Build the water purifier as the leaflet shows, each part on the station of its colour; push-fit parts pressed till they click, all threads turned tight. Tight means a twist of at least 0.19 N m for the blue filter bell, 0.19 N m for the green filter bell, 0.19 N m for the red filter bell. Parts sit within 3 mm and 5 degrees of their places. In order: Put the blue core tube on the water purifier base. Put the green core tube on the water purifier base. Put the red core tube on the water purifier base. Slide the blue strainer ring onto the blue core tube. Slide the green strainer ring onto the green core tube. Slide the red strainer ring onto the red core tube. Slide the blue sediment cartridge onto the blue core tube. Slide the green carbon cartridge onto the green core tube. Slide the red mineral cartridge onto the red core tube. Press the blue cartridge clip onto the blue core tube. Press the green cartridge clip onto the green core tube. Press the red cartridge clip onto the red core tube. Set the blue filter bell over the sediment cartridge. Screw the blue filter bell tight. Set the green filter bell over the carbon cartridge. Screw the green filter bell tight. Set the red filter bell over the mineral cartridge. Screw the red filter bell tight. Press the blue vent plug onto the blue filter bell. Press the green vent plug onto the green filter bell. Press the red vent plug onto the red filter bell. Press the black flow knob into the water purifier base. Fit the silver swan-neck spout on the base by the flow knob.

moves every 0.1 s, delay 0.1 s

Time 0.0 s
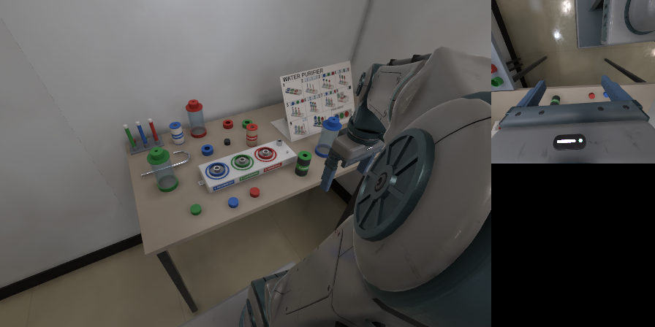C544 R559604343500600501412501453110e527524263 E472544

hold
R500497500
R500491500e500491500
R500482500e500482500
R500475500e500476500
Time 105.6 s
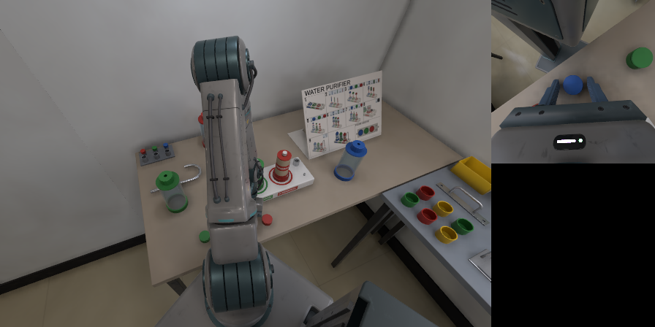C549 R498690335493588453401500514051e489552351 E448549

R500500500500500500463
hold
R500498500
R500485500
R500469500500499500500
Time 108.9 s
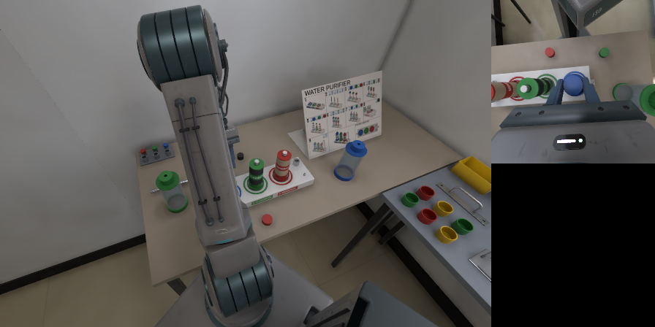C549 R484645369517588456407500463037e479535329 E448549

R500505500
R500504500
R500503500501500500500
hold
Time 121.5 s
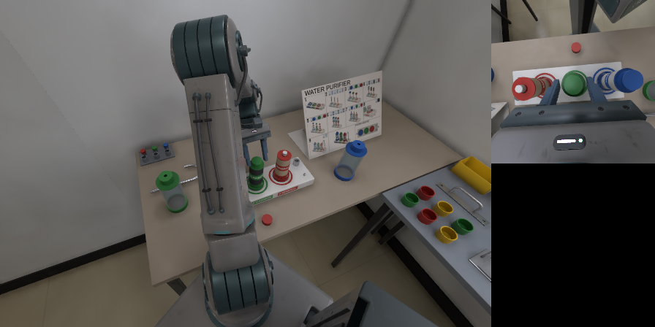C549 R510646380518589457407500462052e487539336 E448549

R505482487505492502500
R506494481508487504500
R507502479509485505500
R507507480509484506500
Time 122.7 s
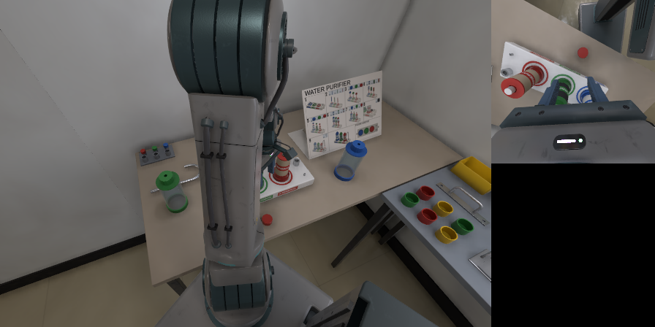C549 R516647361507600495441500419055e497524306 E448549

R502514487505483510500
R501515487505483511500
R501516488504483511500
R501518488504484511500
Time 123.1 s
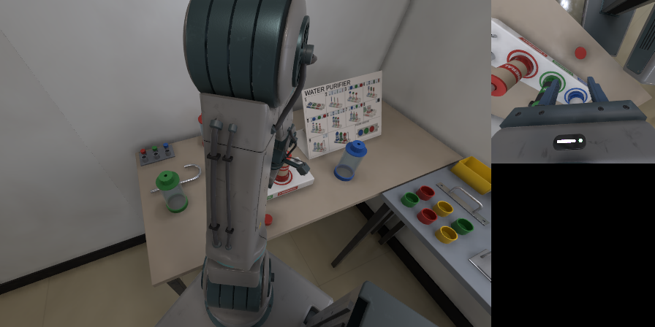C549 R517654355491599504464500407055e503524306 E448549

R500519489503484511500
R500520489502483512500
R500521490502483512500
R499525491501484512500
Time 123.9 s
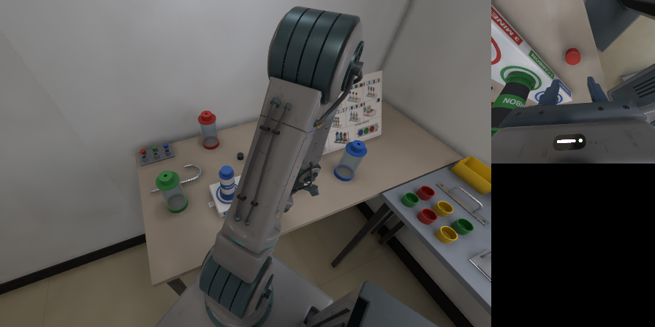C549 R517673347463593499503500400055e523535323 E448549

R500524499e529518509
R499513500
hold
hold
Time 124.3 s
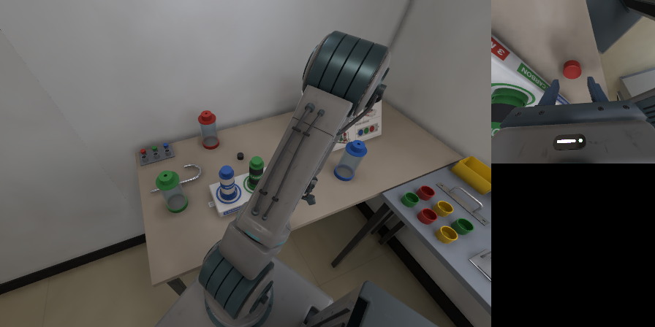C549 R517683347462593498503500400055e535543328 E448549

hold
hold
R502507500e510506501
R503514500e519513503
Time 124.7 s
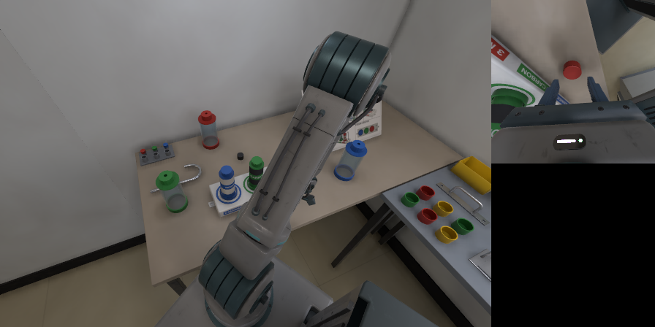C549 R517683347462593499503500400055e537544328 E448549

R503516500e521515504
R501513501e516513504
R499508500
hold
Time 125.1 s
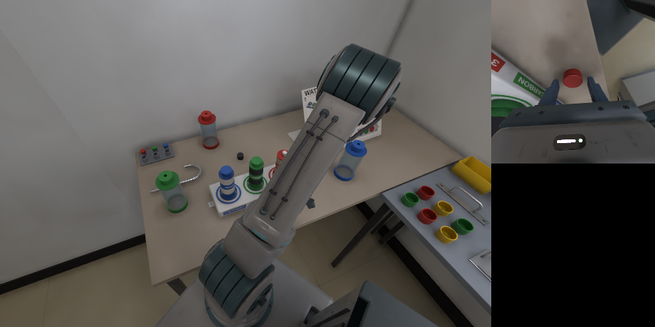C549 R518689347462593499503500400055e543548329 E448549

hold
R500500500500500500460
R500500500500500500460
R501500500500500500460
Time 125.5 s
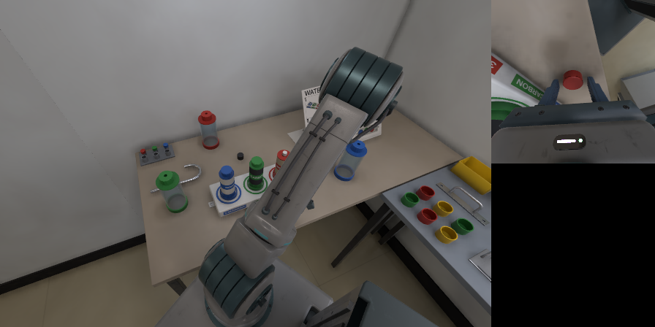C549 R517690347462593499503500400043e544549330 E448549

R500500500500500500490
R500498500500500500490
R500485501500500500490e493487489
R501471502
R502460505500503500500
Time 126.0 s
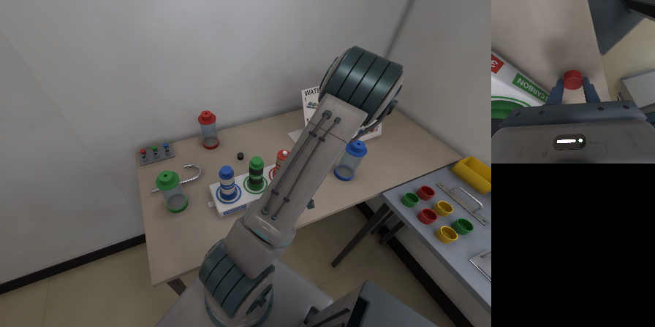C549 R517688347462593499503500400037e542547328 E448549

R502457509500507500500
R504459513500512500500
R505465515500516500500
R505471517500518500500
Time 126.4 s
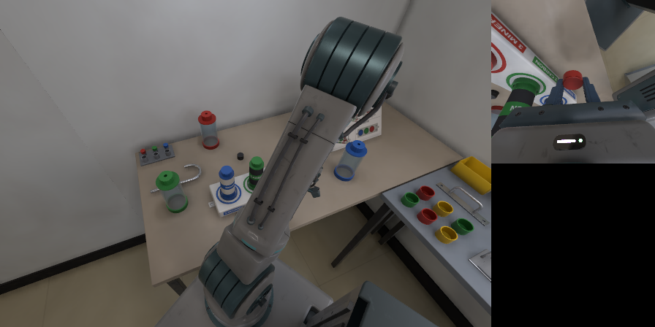C549 R519671350463593502494500400037e530535317 E448549

R506474519500519500500
R506476520500519501500
R507478521500519501500
R508481522500519500500
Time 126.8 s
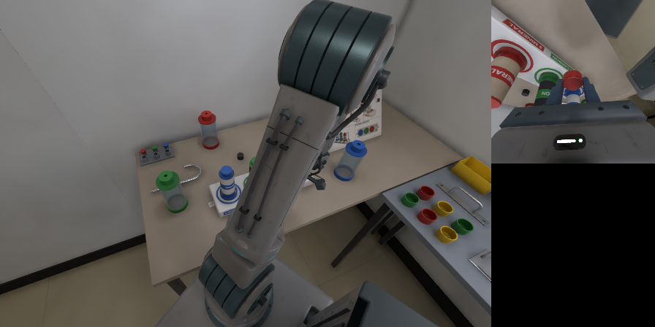C549 R521660358464593512468500405037e522529311 E448549

R508482523500519500500
R508483524500519500500
R509484524500519500500
R509485525500519500500
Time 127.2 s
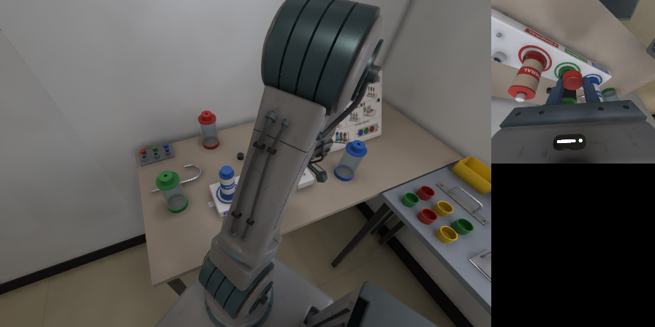C549 R525651368469593522441499419037e517527308 E448549

R509486525500519500500
R510485526501519499500
R511485526501518499500
R511484527500518500500
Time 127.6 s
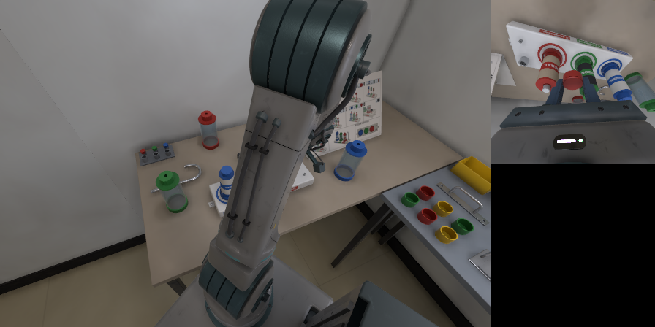C549 R528646377475593529424500435037e515526308 E448549

R511485528500518500500
R510491527500517500500
R509498524500513500500
R506507516500508500500
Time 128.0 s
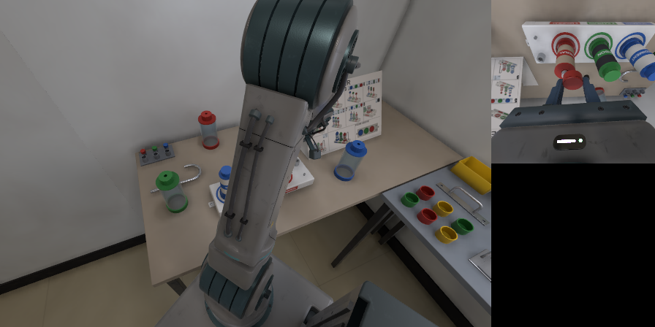C549 R533640388483593534410500456037e513527310 E448549

R503513508
R501510503
hold
R500500500
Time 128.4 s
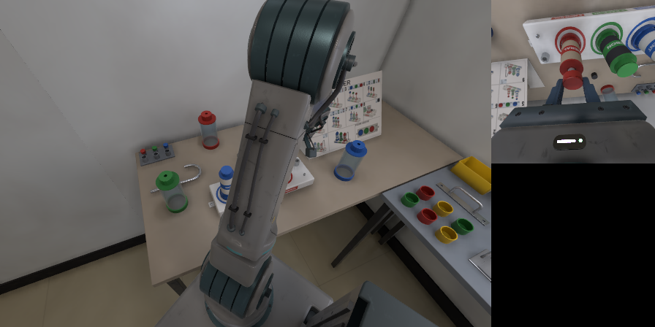C549 R534644393485593535407499463037e515529315 E448549

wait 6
R501501500
hold
R501503500
R500504500
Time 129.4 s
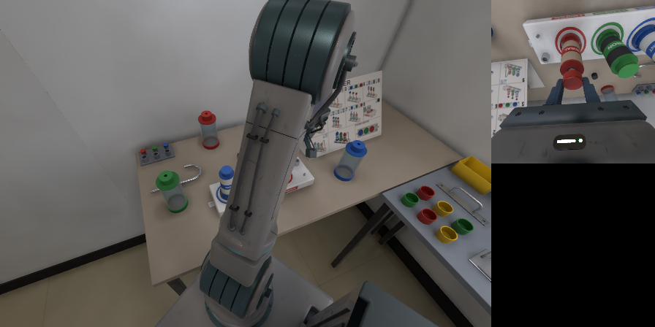C549 R534644393485593535407500462037e515529315 E448549

R500505500
R500505500
R500504500
R499504500
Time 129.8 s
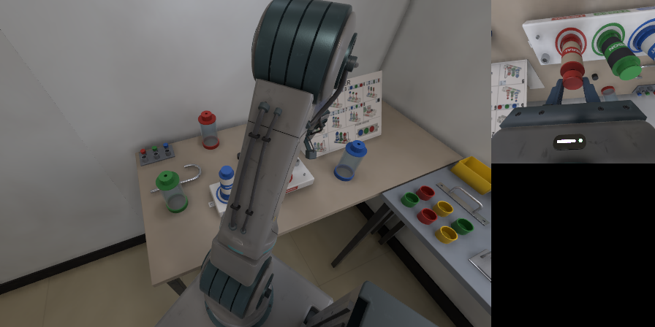C549 R535646393485592535407500462037e516530316 E448549

hold
hold
hold
R500503500
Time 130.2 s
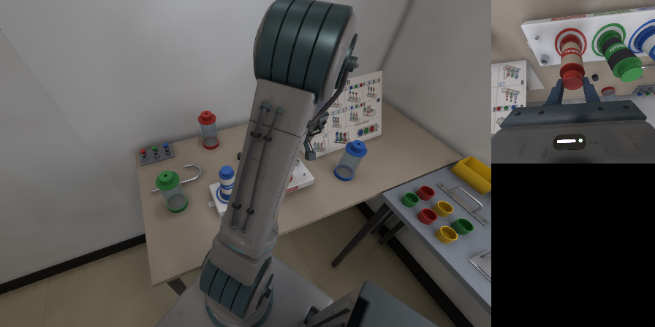C549 R534647393485593535407500463037e516530317 E448549

R500507500
R500510500
R500511500
R500514499
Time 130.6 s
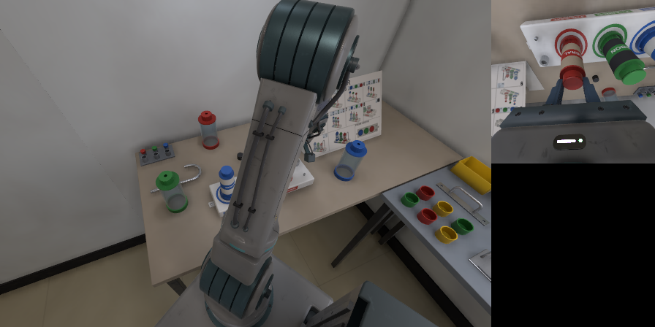C549 R535649393485592535407500462037e517531318 E448549

R500518500
R500518500499500500500
hold
hold
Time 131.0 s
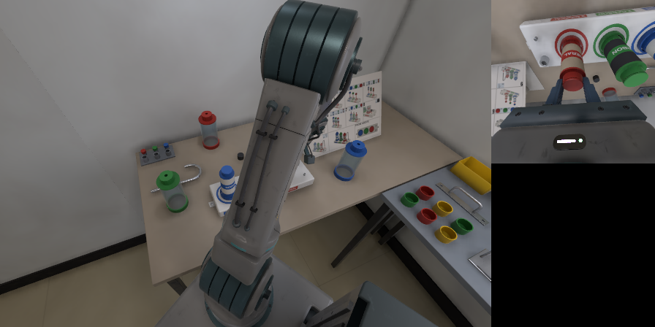C549 R535650394486592537407500463037e519531319 E448549

hold
R499507500
R499500500
R500498500
hold
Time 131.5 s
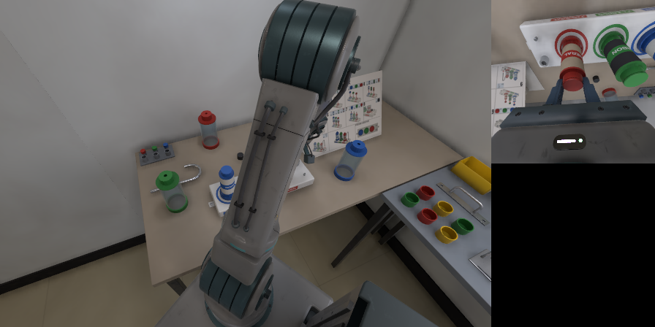C549 R534650393486592536407500462037e518531318 E448549

hold
R500498499499500500515
hold
hold
hold
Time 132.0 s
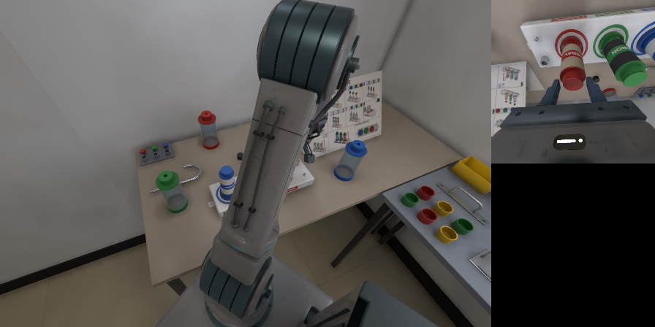C549 R535649393486592535407500463052e517531318 E448549

R500498500
R500486500
R501474500500500500510
R508471501500498499500
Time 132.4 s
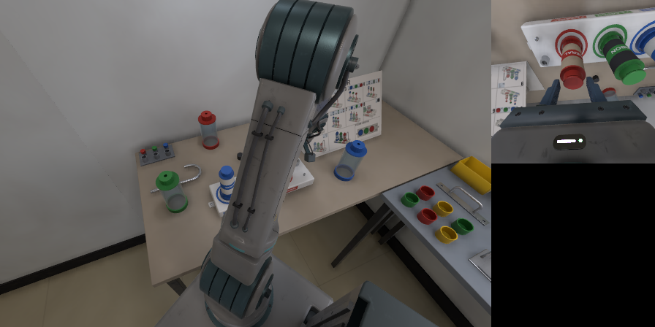C549 R535647393486593535407500463052e516530317 E448549

R517477502498495499500
R529487504496490499500
R539495505494487498500
R545501506494484496500
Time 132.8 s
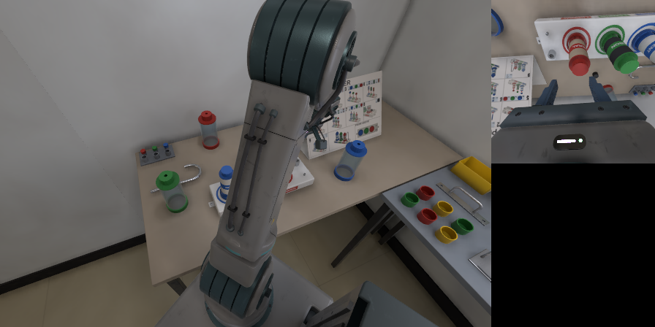C549 R541638394485594532410500456062e516529315 E448549

R546503506494483496500
R545503505494483495500
R544503504494483495500
R542503505495483494500
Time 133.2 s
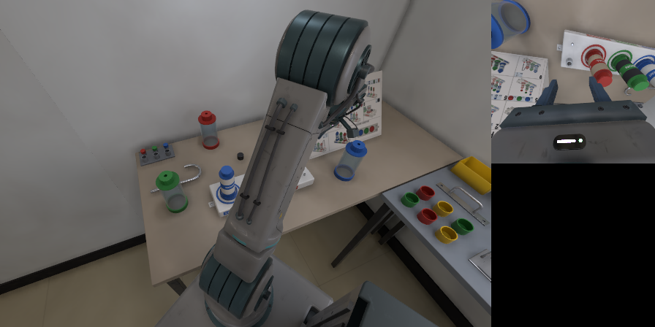C549 R559638396484597519423500436062e525536323 E448549

R543503505495483494500
R544503505495483494500
R545503505495483494500
R546503506496483493500
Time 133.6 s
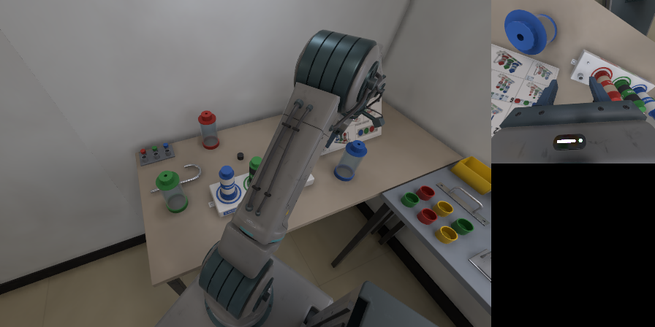C549 R577640398488599509441500420062e534544331 E448549

R547503507497483493500
R544503507498485494500
R538504506498488495500
R527508504499492496500
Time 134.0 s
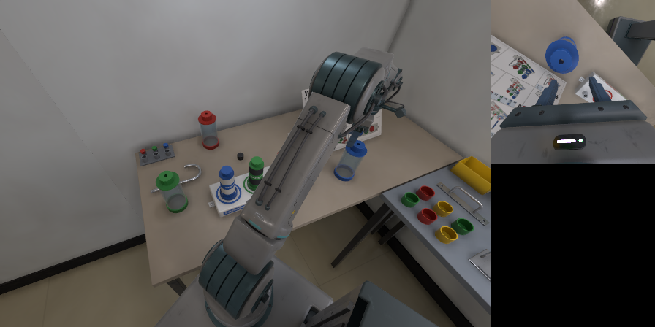C549 R596641400496600502461500408062e542554337 E448549

R515511502499495497500
R506508501
hold
R500500500
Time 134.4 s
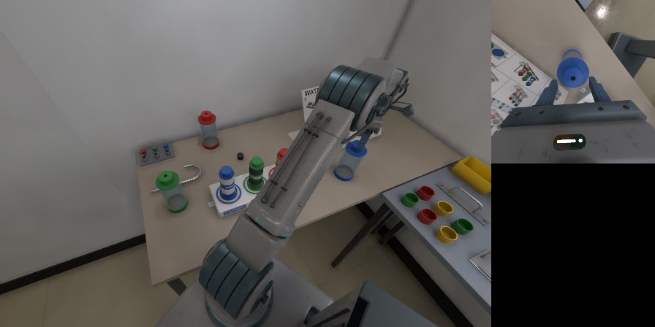C549 R604644401500600499469499405062e546560339 E448549

hold
hold
R500508500
R500516499
R500519499
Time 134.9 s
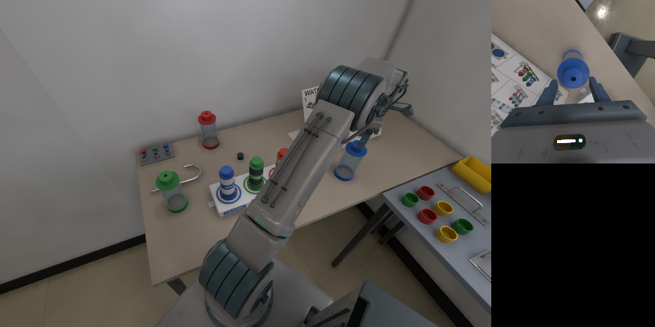C549 R604645401500600500469500405062e547560340 E448549

R500516499
R500509500
R500504500
R500500500
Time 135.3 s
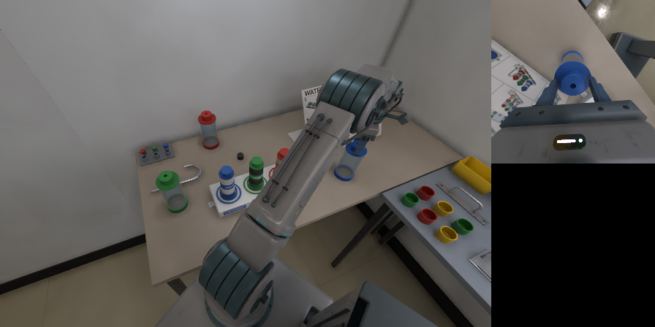C549 R604652401500600500469500405062e548562340 E448549

R500500499500500500460
R500499500500500500460
R500500500500500500460
R500500500500500500490
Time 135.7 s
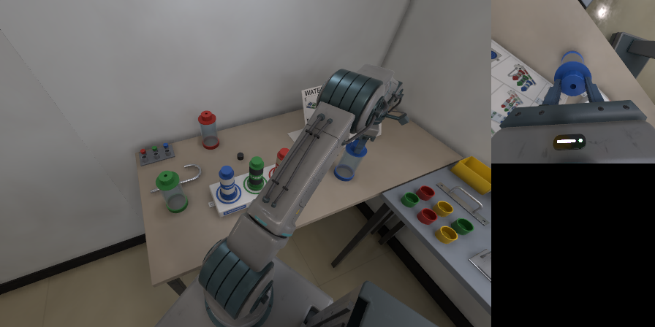C549 R604652401500600500469500405045e548562340 E448549

R500497500501500500490
R500483500500500500490
R500466500
R499451500
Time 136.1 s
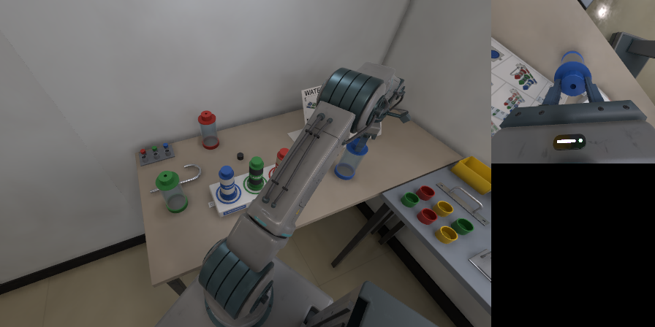C549 R604648401500600500469500405045e547561340 E448549

R499443500
R497440499500499500500
R493440498500498500500
R484444496500498500500
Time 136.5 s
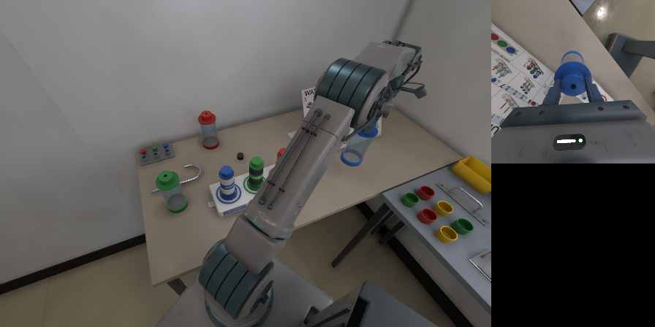C549 R603625401500600500470500405045e544556337 E448549

R474448493500497500500
R462458490500497500500
R453468488500497500500
R447481486500497500500
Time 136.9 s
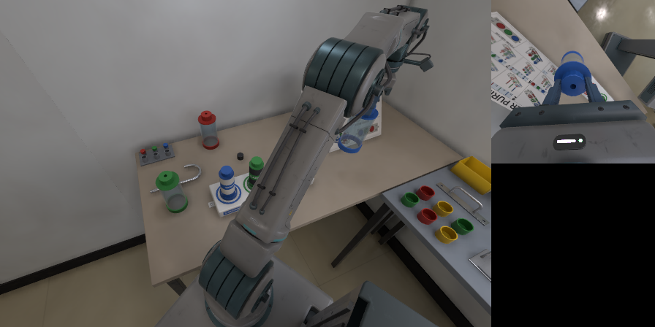C549 R591606398500600500473500404045e536546331 E448549

R444489485500496500500
R442495484500496501500
R441497485500496501500
R442498485500496501500
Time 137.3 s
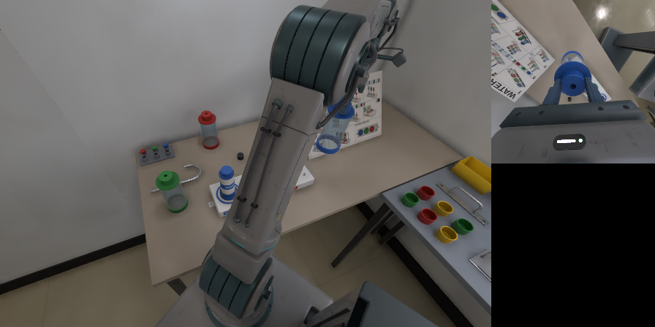C549 R568602392500600500478500402045e522533320 E448549

R442497485500496500500
R442497485500496500500
R442497485500496500500
R443498485499496501500
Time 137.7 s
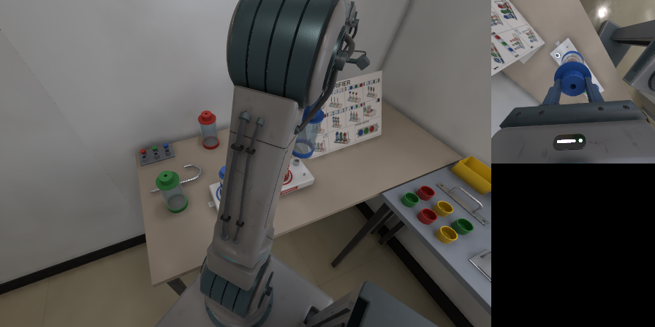C549 R544601386500600501484501401045e509526308 E448549

R442497485499496501500
R442497485500497500500
R442497485500497500500
R443498484500497500500
